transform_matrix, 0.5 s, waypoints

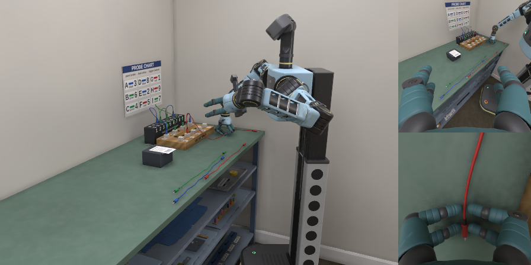R 297 -508 -8, 0 0 -100, 91 -42 0, 7, tips 19 -12 109, 19 12 109, -19 12 109, -19 -12 109. L 361 461 392, 31 -86 -40, -94 -34 0, 112, tips 19 66 131, 19 -66 131, -19 -66 131, -19 66 131. Base. Camera 443 1759 685, 1 -96 -28, -100 -1 0
right matrix: 0.418 0.909 0.002 0.297 0.909 -0.418 0.001 -0.508 0.001 0.002 -1.000 -0.008; gripper: 0.007; thumb: 0.019 -0.012 0.109; index: 0.019 0.012 0.109; middle: -0.019 0.012 0.109; ring: -0.019 -0.012 0.109
left matrix: 0.135 -0.940 0.314 0.361 -0.381 -0.342 -0.859 0.461 0.915 -0.004 -0.404 0.392; gripper: 0.112; thumb: 0.019 0.066 0.131; index: 0.019 -0.066 0.131; middle: -0.019 -0.066 0.131; ring: -0.019 0.066 0.131
base: 0.000 0.000 0.000

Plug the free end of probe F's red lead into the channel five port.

right matrix: 0.417 0.909 0.001 0.297 0.909 -0.417 0.002 -0.508 0.003 0.000 -1.000 -0.012; gripper: 0.000; thumb: 0.019 -0.005 0.109; index: 0.019 0.006 0.109
left matrix: 0.136 -0.940 0.314 0.361 -0.381 -0.342 -0.859 0.461 0.915 -0.003 -0.404 0.392
